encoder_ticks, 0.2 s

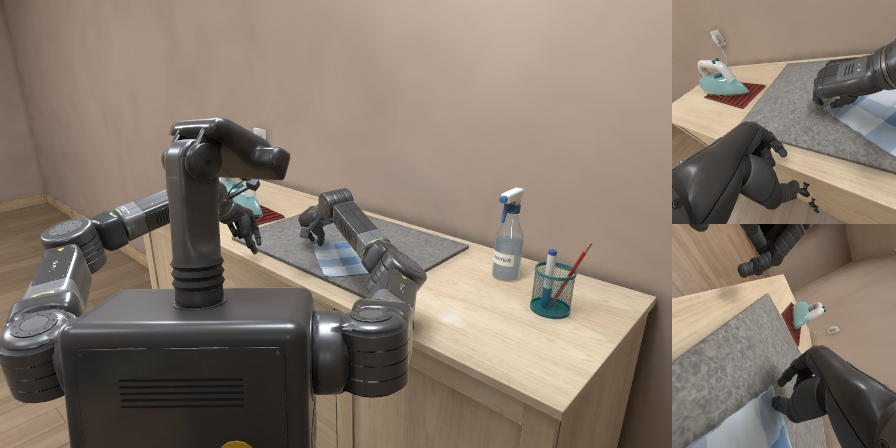R joints 90 15 -54 50 56 -51 -26, 803 -113 32, 46 -13 -88, 65 73 23, 6, tips 15 32 125, 17 63 126, 7 44 71, -10 42 60, -21 40 54. L joints 106 23 -83 71 75 -62 55, 691 38 66, -2 -34 -94, -100 4 1, 23, tips 15 -20 124, 15 -73 126, 6 -44 75, -10 -40 66, -21 -39 60. Torso joints 161. Camera -501 -185 566, 94 1 -35, 1 -100 -2
3068,2216,1429,2615,2682,1473,1747,6,15,32,125,17,63,126,7,44,71,-10,42,60,-21,40,54,3254,2306,1105,2851,2903,1342,2679,23,15,-20,124,15,-73,126,6,-44,75,-10,-40,66,-21,-39,60,161

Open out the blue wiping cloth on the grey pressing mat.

3073,2207,1430,2598,2685,1476,1740,28,16,16,123,15,75,125,7,44,75,-10,41,62,-21,39,56,3254,2306,1105,2851,2903,1343,2679,23,15,-21,124,15,-74,125,6,-44,75,-10,-40,66,-21,-39,59,161
